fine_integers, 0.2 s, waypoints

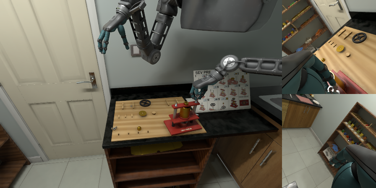R 412 -206 1342, 0 0 -100, 100 0 0, 96, tips 15 -12 123, 21 106 124, 4 106 125, -13 107 122. L 62 30 1071, 0 0 -100, -77 64 0, 8, tips 14 -34 124, 24 -57 125, 6 -58 125, -10 -43 56. Base. Camera 669 349 1465, -49 -70 -51, -81 58 -2
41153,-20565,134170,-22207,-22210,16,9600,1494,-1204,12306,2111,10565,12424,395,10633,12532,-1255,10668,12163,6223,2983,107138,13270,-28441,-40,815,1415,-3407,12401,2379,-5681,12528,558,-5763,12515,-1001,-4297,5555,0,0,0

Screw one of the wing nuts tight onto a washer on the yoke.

41154,-20559,134194,-22203,-22215,16,9600,1492,-1200,12307,2112,10562,12425,393,10631,12533,-1256,10666,12164,6222,2983,106438,13273,-28434,-44,0,1607,-4537,12043,2178,-5032,12322,554,-5245,12294,-999,-4300,5548,-1,2,0
